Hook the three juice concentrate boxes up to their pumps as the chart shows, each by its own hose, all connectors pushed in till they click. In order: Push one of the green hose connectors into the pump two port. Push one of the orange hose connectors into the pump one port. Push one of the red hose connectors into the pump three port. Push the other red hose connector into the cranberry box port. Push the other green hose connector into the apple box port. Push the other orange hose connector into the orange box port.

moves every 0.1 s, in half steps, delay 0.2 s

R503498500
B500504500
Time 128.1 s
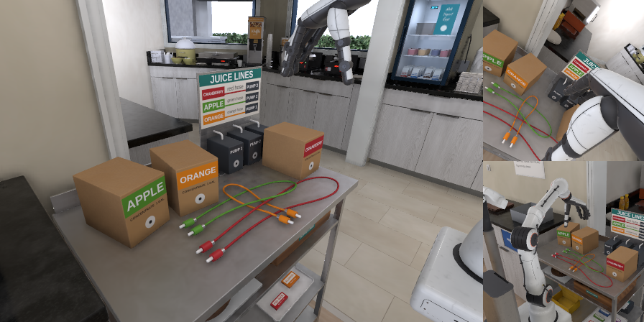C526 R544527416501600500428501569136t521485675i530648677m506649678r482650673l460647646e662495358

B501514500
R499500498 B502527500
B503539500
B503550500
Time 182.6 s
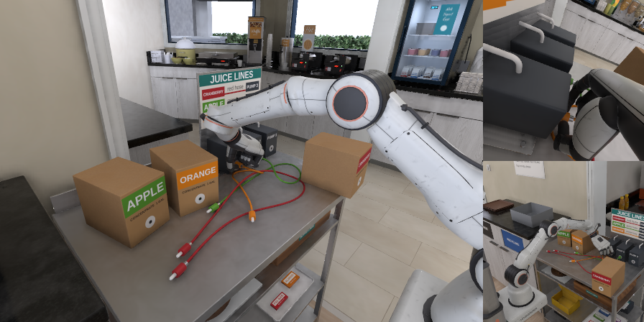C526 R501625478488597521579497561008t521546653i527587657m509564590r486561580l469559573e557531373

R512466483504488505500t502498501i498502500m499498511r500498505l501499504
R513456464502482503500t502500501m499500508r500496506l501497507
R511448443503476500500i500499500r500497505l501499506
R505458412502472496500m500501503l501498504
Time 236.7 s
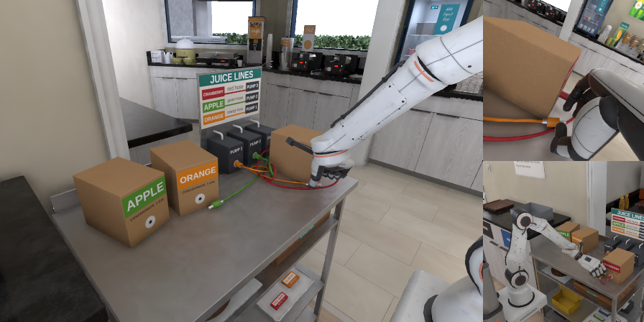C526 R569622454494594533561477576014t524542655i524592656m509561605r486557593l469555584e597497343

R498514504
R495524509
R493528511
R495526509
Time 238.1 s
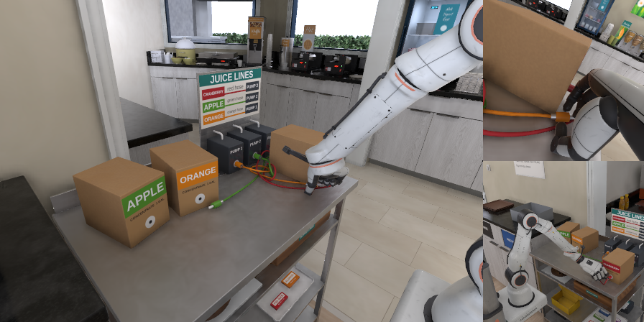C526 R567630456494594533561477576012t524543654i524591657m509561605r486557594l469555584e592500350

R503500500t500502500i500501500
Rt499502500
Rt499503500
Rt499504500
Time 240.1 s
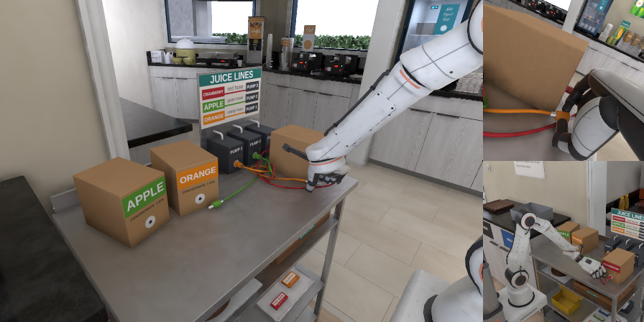C526 R566626453493594533563478574003t525550654i526585655m509563590r486559581l469559573e594498346

R438496431496532514500m500501499r500502499
R431502429497534515500
R428506432497532515500
R424512435497532512500
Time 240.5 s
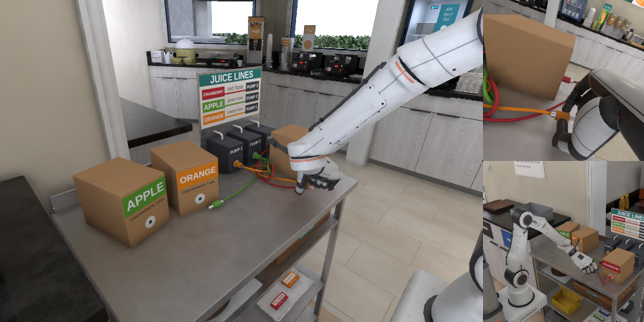C526 R553624439492593535580485559003t525550654i525585656m509564589r486561579l469559572e589499342

R424514443497530510500
R425518447497526510500
R436520454497522510500
R458522467499516508500
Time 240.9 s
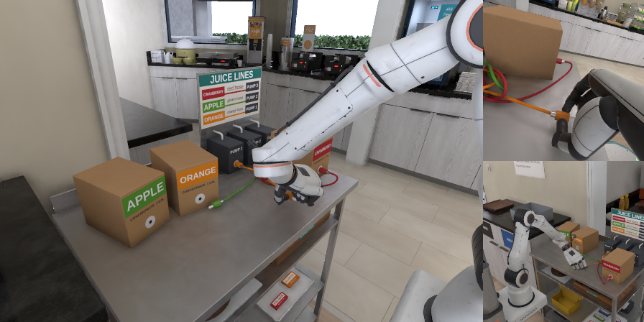C526 R539627427493593537591491541003t525550654i525585656m509565589r486561579l469559572e581501343

R477522480499508506500
R491514492
R499504498498500501500
R502498499
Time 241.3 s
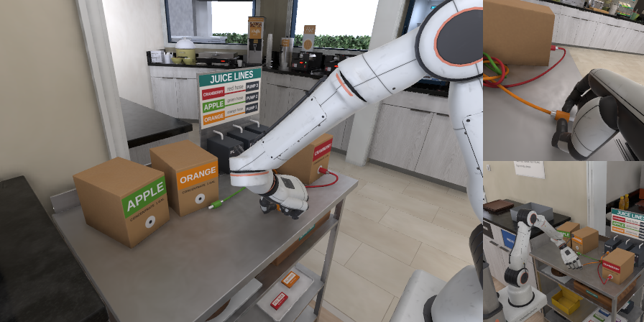C526 R531631421494592538595494531003t525550654i525585656m509565589r486561579l469559572e572505345

hold
Rt500509496i502491496
Rt500503499i501497499
R503494500t500499500i500501500
R505486496498498501500t500499500
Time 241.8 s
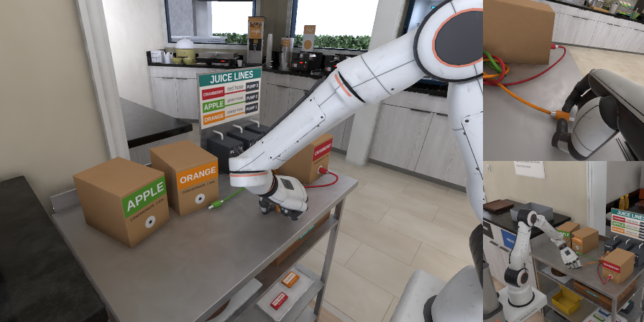C526 R531632421493593537595494531003t525550654i525585656m509565589r486561579l469559572e571506345

R507474492t500498500i500502500
R507454487t500497500i500502500
R505440483501494502500t500494500i499505500m500499505r500498503l501498503
R495446497505470503500t499494500m500497510r500496505l500498505
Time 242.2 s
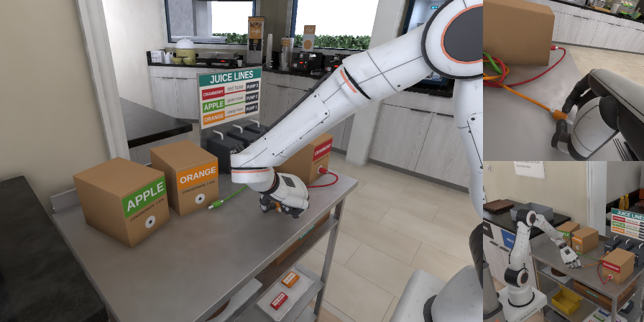C526 R531629420492593537595495532005t526548654i526586656m509565589r486561579l469559572e574504343

R483462514508446504500i499503500m500497510r500497510l501497509
R476476524508436504500m500499510
R471480528508432507500m500500507r500499506l501499503
R467484529507430505500r500500503l500500502
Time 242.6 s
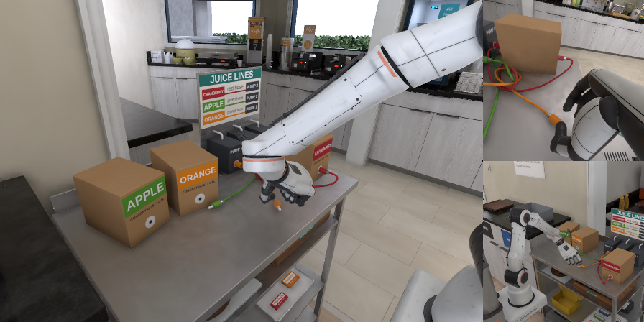C526 R529618420483591537586496551013t525542654i525591656m509562598r486558585l469557577e585499337

R465488530505432503500r500500503l500500503
R462492533504432502500i500501500m499500501r500500503
R460496534504430502500l501500502
R460496534501432502500l501500501
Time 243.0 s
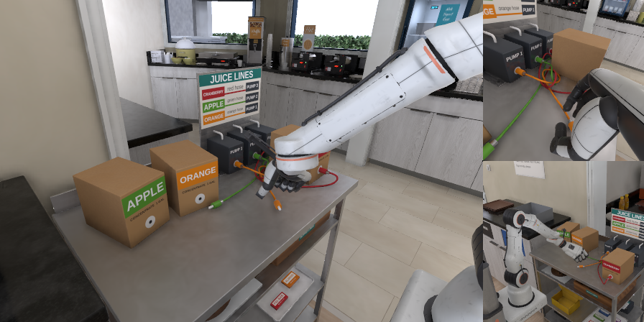C526 R520615426464589526550495587014t525541654i525591656m509561604r486557592l469556582e596496332

R462498533500436500500
R473496524502452499500
R487498513500472497500
R491494507499482498500
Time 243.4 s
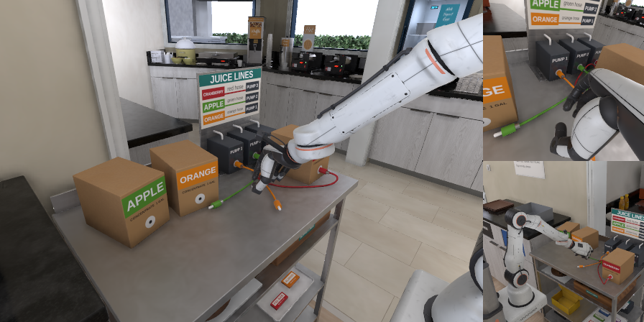C526 R510615432456589505501495600014t525541654i525592656m508561605r486557594l470556584e597496337

R489492509500484500500
R487492510502484499500
R489494511502484499500
R490496510500482500500
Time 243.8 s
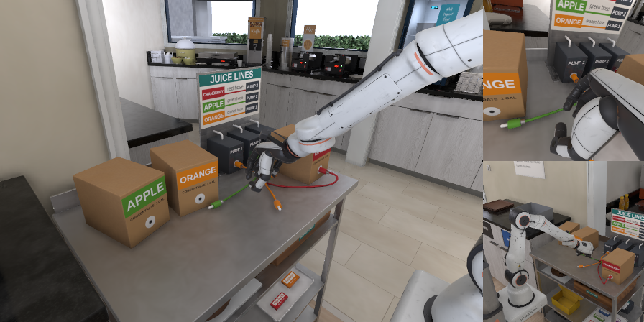C526 R508615434457590496482496598014t525541654i525592656m508561605r486557594l470556584e596497340

R483496514502472499500
R472498522502454493500
R465502527501442489500
R465512527502438486500
